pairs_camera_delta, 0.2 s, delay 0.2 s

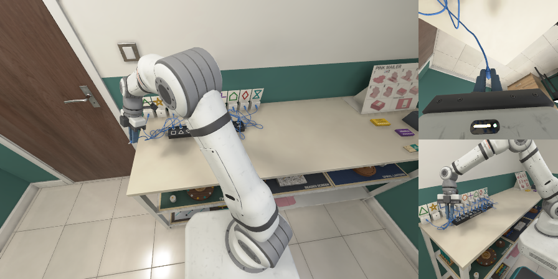R -330 -3 664, -25 81 53, 74 52 -44, 10. Base. Camera 687, 0 -65 -76

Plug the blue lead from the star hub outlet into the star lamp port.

position x=+9 y=-68 z=+26 rotation rx=-0.1 ry=+19.4 rz=+23.2 grip=-10 | base forward=+0 left=+0 turn_left=+0.0
